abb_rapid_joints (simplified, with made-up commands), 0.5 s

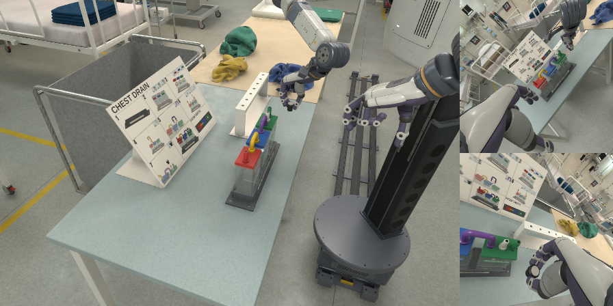R joints 88 15 -111 110 68 -105 161, 448 -80 192, 1 0 -100, 44 -90 0, 19, tips 15 28 124, 24 62 125, 6 62 125, -9 40 61, -20 38 57. L joints -43 101 45 111 117 -55 -34, 472 326 358, 0 0 -100, -56 83 0, 81, tips 15 2 125, 24 -95 125, 6 -95 126, -10 -40 66, -21 -38 59. Torso joints 815. Camera 902 741 724, -22 -74 -63, -96 28 0
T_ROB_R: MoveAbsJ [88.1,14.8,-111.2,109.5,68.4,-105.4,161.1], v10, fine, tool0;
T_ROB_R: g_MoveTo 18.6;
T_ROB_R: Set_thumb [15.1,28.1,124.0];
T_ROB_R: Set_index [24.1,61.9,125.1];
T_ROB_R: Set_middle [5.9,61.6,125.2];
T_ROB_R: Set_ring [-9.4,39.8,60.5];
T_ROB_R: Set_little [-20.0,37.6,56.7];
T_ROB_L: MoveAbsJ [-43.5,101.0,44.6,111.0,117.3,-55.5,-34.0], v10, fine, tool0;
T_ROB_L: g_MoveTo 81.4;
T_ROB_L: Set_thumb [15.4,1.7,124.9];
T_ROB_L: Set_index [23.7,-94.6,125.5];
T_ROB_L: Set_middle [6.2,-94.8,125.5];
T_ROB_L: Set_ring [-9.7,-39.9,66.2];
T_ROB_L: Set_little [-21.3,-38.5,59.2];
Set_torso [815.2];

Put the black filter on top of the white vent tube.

T_ROB_R: MoveAbsJ [95.2,17.0,-112.6,104.8,59.9,-93.2,131.2], v200, fine, tool0;
T_ROB_R: g_MoveTo 3.9;
T_ROB_R: Set_thumb [15.9,41.3,120.1];
T_ROB_R: Set_index [23.0,56.0,123.1];
T_ROB_R: Set_middle [6.4,55.1,123.0];
T_ROB_R: Set_ring [-9.6,40.0,60.6];
T_ROB_R: Set_little [-19.8,38.4,56.4];
T_ROB_L: MoveAbsJ [-43.6,101.0,44.6,111.0,117.2,-55.3,-34.1], v10, fine, tool0;
T_ROB_L: g_MoveTo 81.2;
T_ROB_L: Set_thumb [15.4,1.6,124.9];
T_ROB_L: Set_index [23.6,-94.8,125.5];
T_ROB_L: Set_middle [6.1,-94.4,125.5];
T_ROB_L: Set_ring [-9.8,-39.8,66.2];
T_ROB_L: Set_little [-20.7,-38.6,58.9];
Set_torso [816.8];
